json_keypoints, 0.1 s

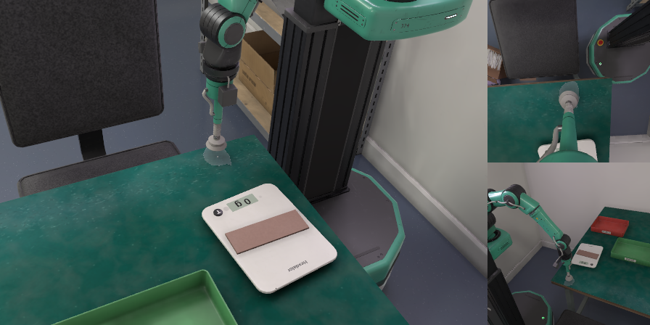R 136 -463 32, 1 -1 -100, 0 100 -1, 40. Camera 915 -857 753, -65 39 -66, 46 89 7
{"arm": {"points": [134.6, -461.3, 152.2, 135.7, -493.0, 32.6, 135.8, -433.0, 31.8]}}

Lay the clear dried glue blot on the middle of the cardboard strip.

{"arm": {"points": [136.0, -460.4, 132.7, 137.0, -492.1, 13.2, 137.1, -432.1, 12.3]}}
